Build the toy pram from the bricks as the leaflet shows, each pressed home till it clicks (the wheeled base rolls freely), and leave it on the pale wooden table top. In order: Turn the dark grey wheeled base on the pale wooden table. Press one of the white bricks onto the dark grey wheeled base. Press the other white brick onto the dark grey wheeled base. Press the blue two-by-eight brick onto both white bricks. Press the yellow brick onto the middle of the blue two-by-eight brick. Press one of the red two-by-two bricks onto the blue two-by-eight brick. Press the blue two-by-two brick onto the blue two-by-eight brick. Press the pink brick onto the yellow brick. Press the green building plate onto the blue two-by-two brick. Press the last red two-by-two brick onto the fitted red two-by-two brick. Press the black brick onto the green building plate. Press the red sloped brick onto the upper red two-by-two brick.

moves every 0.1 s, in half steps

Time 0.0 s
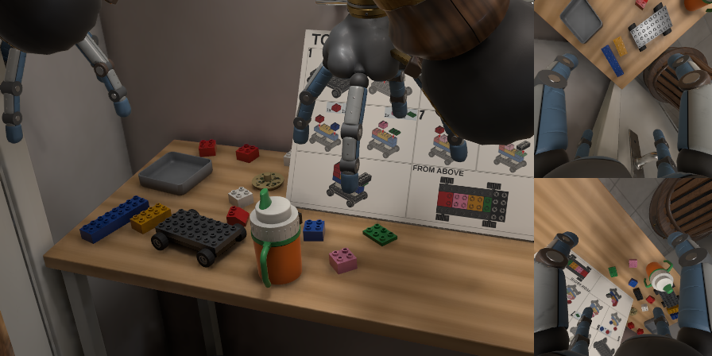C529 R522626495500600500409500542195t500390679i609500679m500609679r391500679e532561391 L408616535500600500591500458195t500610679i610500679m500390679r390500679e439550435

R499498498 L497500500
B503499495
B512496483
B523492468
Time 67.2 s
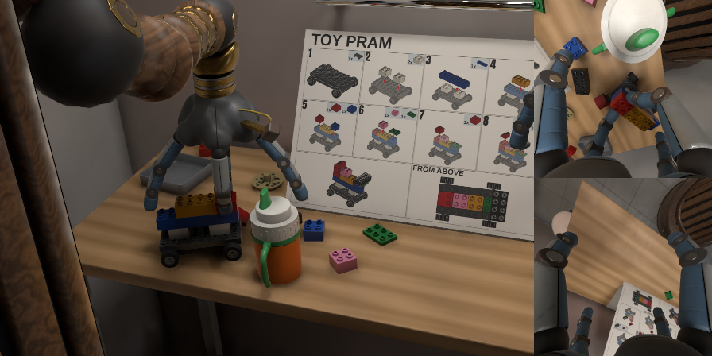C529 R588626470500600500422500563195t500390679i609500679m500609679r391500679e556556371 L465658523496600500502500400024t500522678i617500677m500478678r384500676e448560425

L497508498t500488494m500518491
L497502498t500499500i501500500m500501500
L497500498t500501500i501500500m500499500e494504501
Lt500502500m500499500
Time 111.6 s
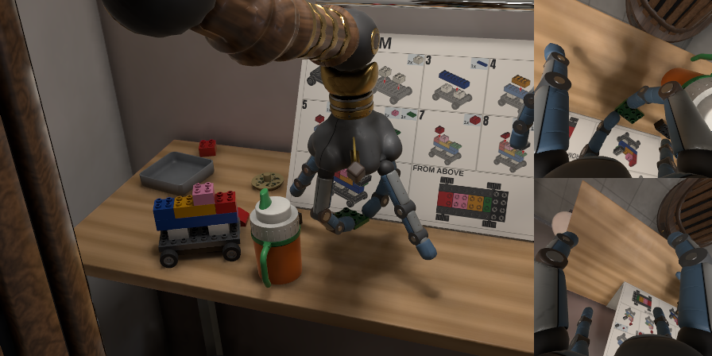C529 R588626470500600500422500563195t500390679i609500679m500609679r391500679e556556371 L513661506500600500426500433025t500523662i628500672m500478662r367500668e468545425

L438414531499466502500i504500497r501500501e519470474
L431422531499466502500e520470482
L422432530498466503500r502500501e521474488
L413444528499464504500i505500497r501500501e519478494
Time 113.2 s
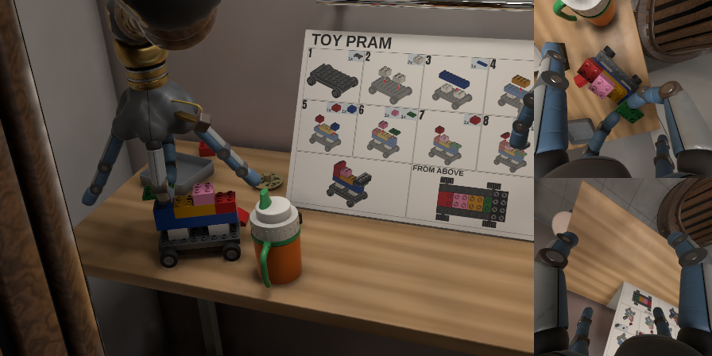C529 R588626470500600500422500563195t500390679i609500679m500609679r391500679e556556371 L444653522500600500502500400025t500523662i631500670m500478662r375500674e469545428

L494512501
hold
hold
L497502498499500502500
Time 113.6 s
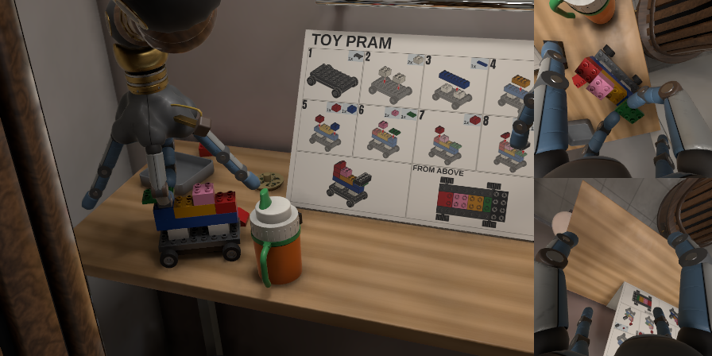C529 R588626470500600500422500563195t500390679i609500679m500609679r391500679e556556371 L444654522500600500502500400025t500523662i631500670m500478662r375500674e469546429

L497506498499500504500
L497508500
L497506500
L496504499
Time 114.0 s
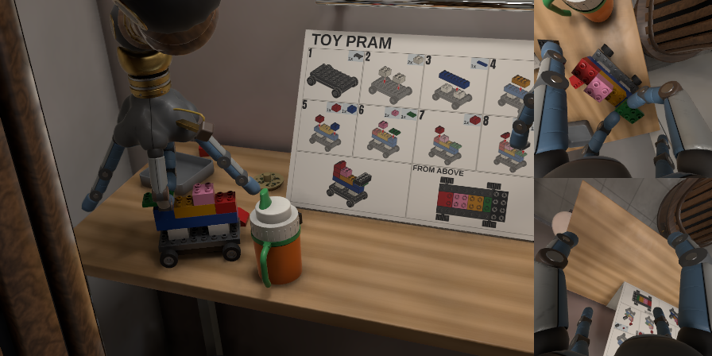C529 R588626470500600500422500563195t500390679i609500679m500609679r391500679e556556371 L444656522498600500502500400025t500523662i631500670m500478662r375500674e469546429

L496504499
hold
L496504502
L497504500
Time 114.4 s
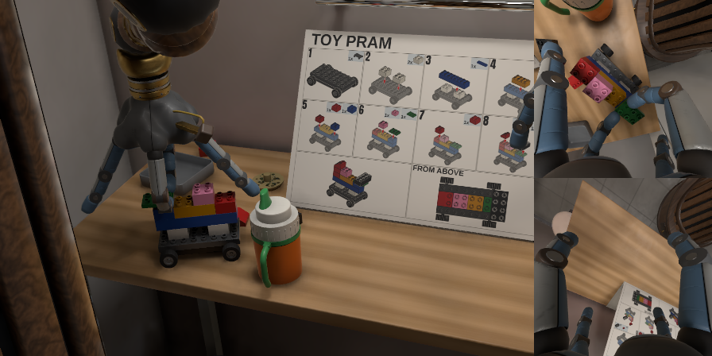C529 R588626470500600500422500563195t500390679i609500679m500609679r391500679e556556371 L443657522498600500502500400025t500523662i631500670m500479662r375500674e469546429

hold
hold
hold
Li501500499m500503499r494500496
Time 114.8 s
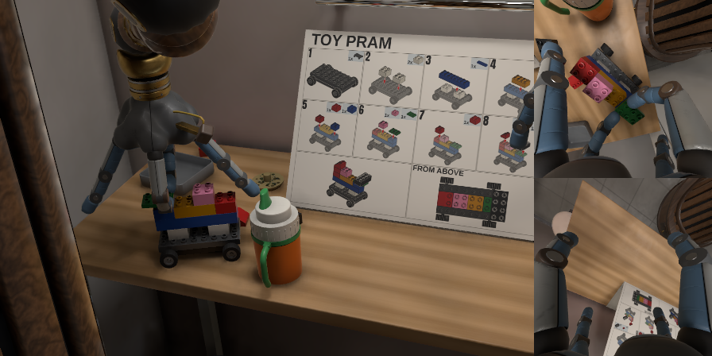C529 R588626470500600500422500563195t500390679i609500679m500609679r391500679e556556371 L443657522498600500502500400025t500523662i631500670m500478662r375500674e469546429

L498498499t500499500m500501500r498500499
Lt500501500i501500500m500499500r499500500
Lt500502500i502500499
Lt500503500m500498500r501500500
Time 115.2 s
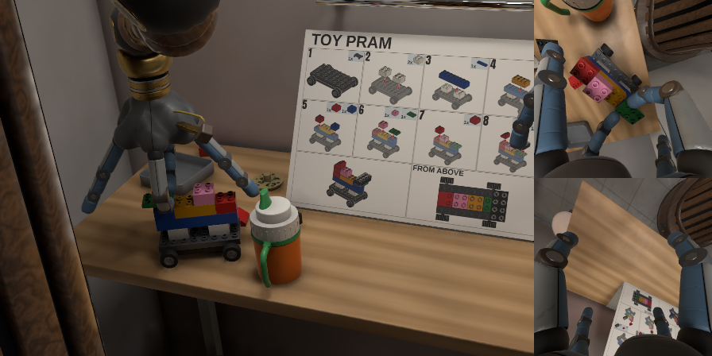C529 R588626470500600500422500563195t500390679i609500679m500609679r391500679e556556371 L444657522498600500502500400027t500524662i630500670m500478662r375500673e469546429

Lt500506500i506500496m500493500r493500496
L497496500t500504500i510500492r486500491
L497494500i512500491r485500490
Li508500493r489500491
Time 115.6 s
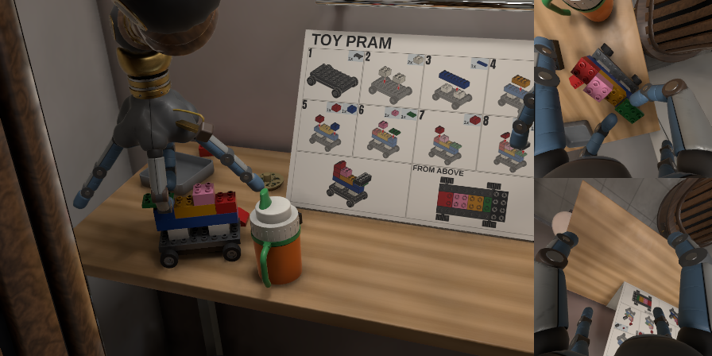C529 R588626470500600500422500563195t500390679i609500679m500609679r391500679e556556371 L444656522498600500502500400038t500529662i640500663m500472662r362500665e469546429

Li507500494m500499501r493500494
Lr493500494
Li504500497
L496498499t500498500m500503500
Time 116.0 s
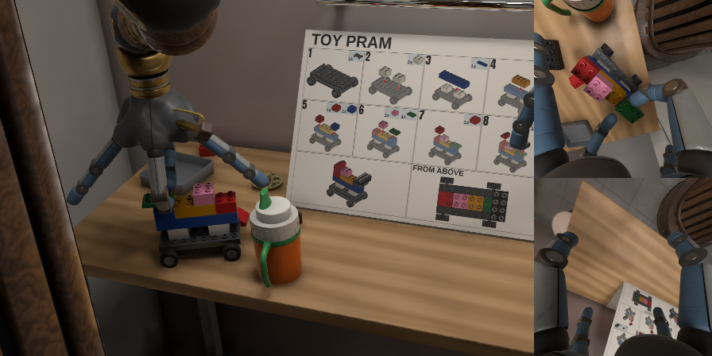C529 R588626470500600500422500563195t500390679i609500679m500609679r391500679e556556371 L444656522498600500502500400038t500529662i646500658m500471663r355500658e469546429

L494494498t500495501m500505500
L491490499500500497500m500505500r499500499
L488490499t500495500m500505500
L488496499500500497500t500495500m500505500
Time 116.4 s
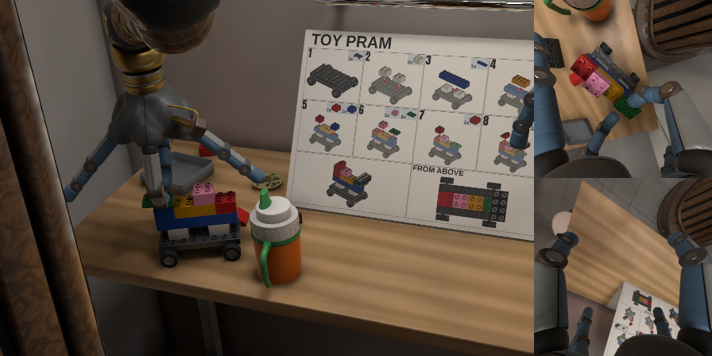C529 R588626470500600500422500563195t500390679i609500679m500609679r391500679e556556371 L442654522499600500502500400027t500523663i646500658m500476663r354500658e469546429

L492500497t500495500m500505500
Lt500495500m500505500
Lt500495500m500506500
Lt500495500m500506500
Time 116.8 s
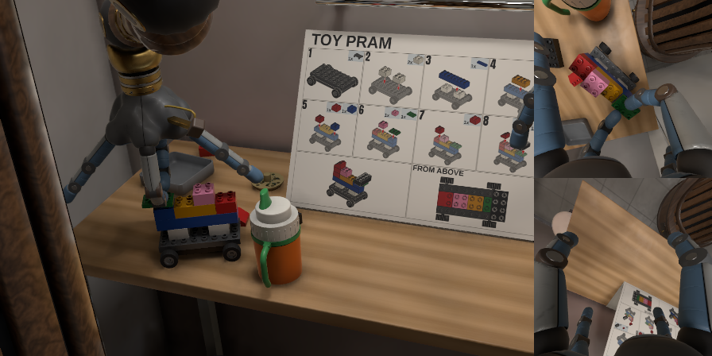C529 R588626470500600500422500563195t500390679i609500679m500609679r391500679e556556371 L442654522500600500502500400015t500517663i646500658m500482663r354500657e469546429

Lt500495500m500506500
Lt500495500m500506500
L497504500t500495500m500506500
L497508500t500495500m500506499
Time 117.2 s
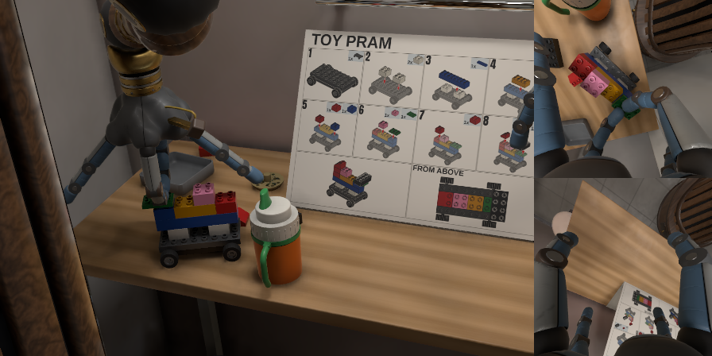C529 R588626470500600500422500563195t500390679i609500679m500609679r391500679e556556371 L442655522500600500502500400001t500510663i646500658m500490663r354500657e469546429

L496512499t500495500m500506500
L497516498t500497498m500505497r501500501
L497518498t500491492i496500503m500515488r505500505
L497518498t500484486i493500506m500524477r507500506
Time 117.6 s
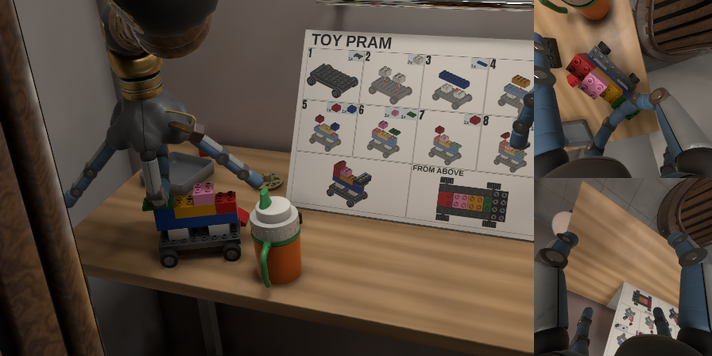C529 R588626470500600500422500563195t500390679i609500679m500609679r391500679e556556371 L441656522500600500502500400000t500507660i644500660m500493660r356500659e468547429

L497516498t500483486i492500506m500526476r508500506
Li492500506r510500508
Li492500506m500525478r507500505
Li492500505r504500503
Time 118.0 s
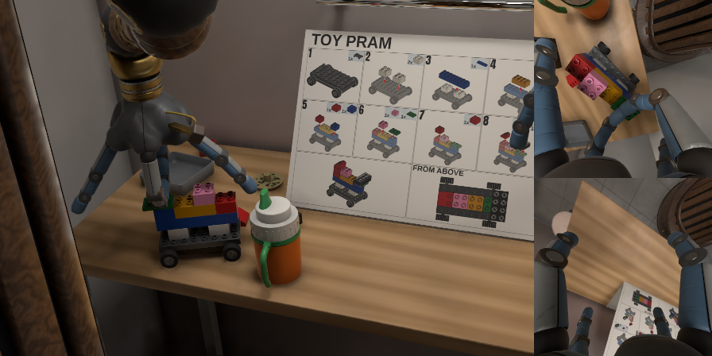C529 R588626470500600500422500563195t500390679i609500679m500609679r391500679e556556371 L441657522500600500502500400000t500506659i634500667m500494659r369500670e468547430

L498512499i493500504m500524479
L497502500t500494493i499500500m500514487r497500498
L497492500t500512501i510500493m500492499r490500492
L497480500t500518502i516500489m500476503
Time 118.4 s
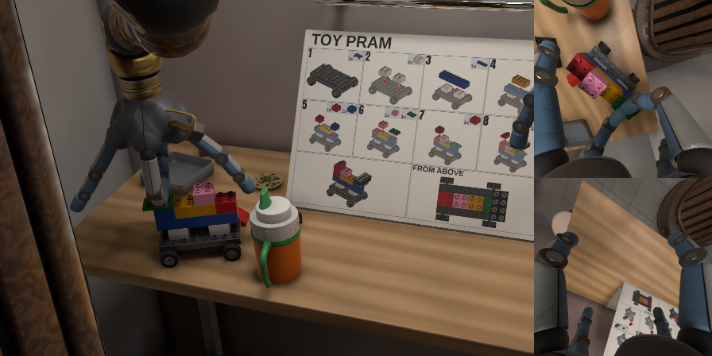C529 R588626470500600500422500563195t500390679i609500679m500609679r391500679e556556371 L441656522500600500502500400000t500511659i635500666m500492658r365500667e468547430

L498474499t500523504i514500490m500475504
L498482499t500517503m500479505r493500495
hold
hold
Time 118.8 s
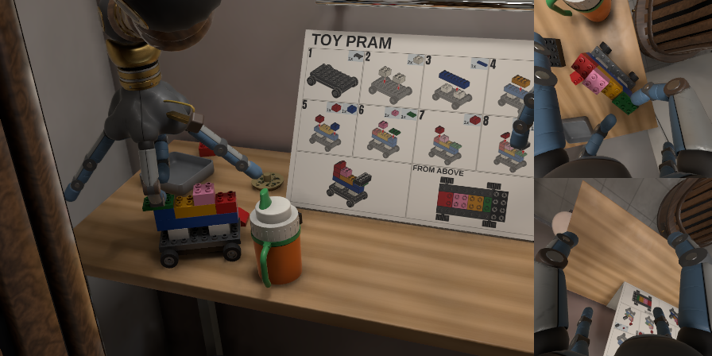C529 R588626470500600500422500563195t500390679i609500679m500609679r391500679e556556371 L442652522500600500502500400044t500532663i646500658m500468663r360500662e469545429

Lr494500494
hold
hold
Lt500503503m500497503
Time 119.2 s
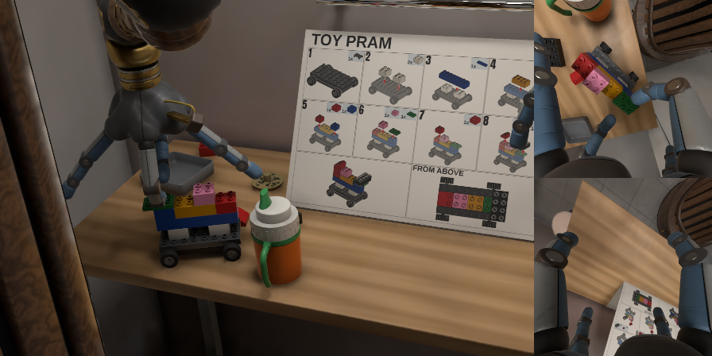C529 R588626470500600500422500563195t500390679i609500679m500609679r391500679e556556371 L442653522500600500502500400045t500532663i646500658m500468663r355500658e469545429

Lt500519513m500481513
Lt500543518m500452519
Lt500561514m500436514
Lt500557504m500442503
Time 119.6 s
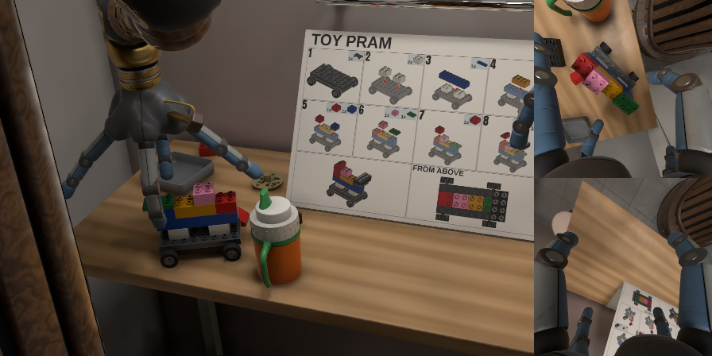C529 R588626470500600500422500563195t500390679i609500679m500609679r391500679e556556371 L442653522500600500502500400147t500583682i646500658m500416683r354500657e469545429

Lt500538498m500463497
hold
hold
Lt500502499
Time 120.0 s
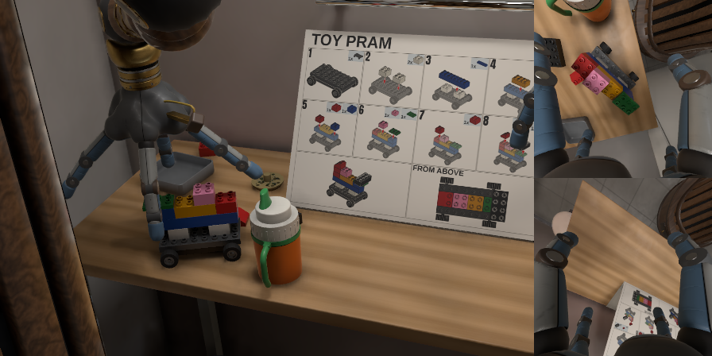C529 R588626470500600500422500563195t500390679i609500679m500609679r391500679e556556371 L442653522500600500502500400195t500610679i646500658m500390679r354500657e469545429

hold
Lt500497500m500501500
L498496499t500488500m500507500
L497490500t500487500m500512499
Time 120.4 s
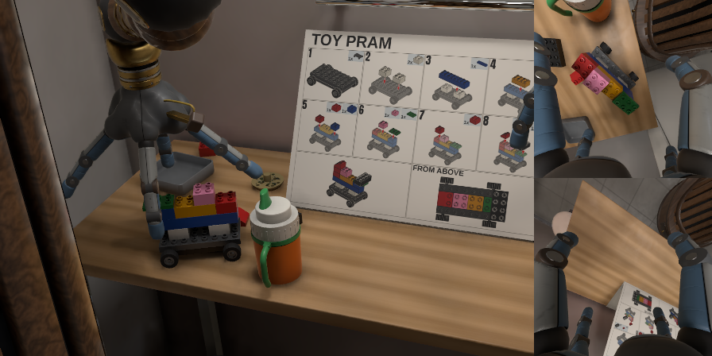C529 R588626470500600500422500563195t500390679i609500679m500609679r391500679e556556371 L442652522500600500502500400189t500603679i646500658m500394680r354500657e469545429

L496482502500498500500t500489500
L495476506500496500500t500493500m500510500
L494472518499494502500t500495500m500511500
L489474532498488503500t500496500m500512500
